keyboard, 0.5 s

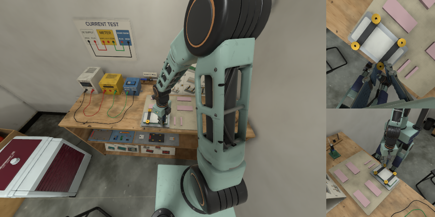R -4 618 389, 1 100 0, 61 -1 79, 24. Base. Camera 693, 0 78 63, 100 0 0

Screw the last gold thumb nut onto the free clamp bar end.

> a1 e60 x6
